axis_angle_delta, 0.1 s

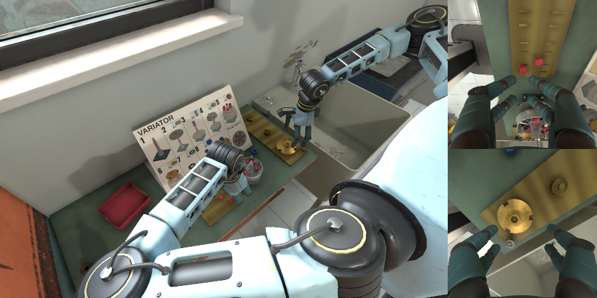R 393 -163 71, 0 0 -100, 85 -52 0, 76, tips 18 -46 131, 19 46 131, -19 46 131, -19 -46 131. L 344 157 56, 1 -21 -98, 100 8 0, 18, tips 19 17 131, 19 -17 131, -19 -17 131, -19 16 131. Base. Camera 99 391 684, 50 -38 -78, -59 -80 1

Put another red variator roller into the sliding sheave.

right position: 0.0 0.0 0.0; gripper: 7.6; thumb: 0.0 0.0 0.0; index: 0.0 0.0 0.0; middle: 0.0 0.0 0.0; ring: 0.0 0.0 0.0
left position: 0.0 -0.1 -0.6; rotation: -0.02 0.06 -1.00 1.0; gripper: 1.8; thumb: 0.0 0.0 0.0; index: 0.0 0.0 0.0; middle: 0.0 0.0 0.0; ring: 0.0 0.0 0.0
base: 0.0 0.0 0.0
